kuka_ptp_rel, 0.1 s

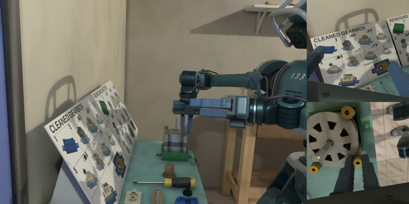R joints 82 40 -79 109 -94 97 162, 427 -145 122, 0 0 -100, -100 7 0, 14. L joints 34 84 -35 138 12 -25 -129, 477 220 297, 89 -45 -7, -44 -81 -38, 110. Torso joints 400. Base. Camera 670 921 453, -10 -98 -20, -99 9 4

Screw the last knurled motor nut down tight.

R: PTP_REL {A1 0.76, A2 0.06, A3 -0.86, A4 -0.06, A5 0.44, A6 -0.50, A7 -12.05}
R: GRIP(29.4)
L: PTP_REL {A1 0.10, A2 -0.02, A3 -0.03, A4 -0.02, A5 0.17, A6 -0.01, A7 -0.13}
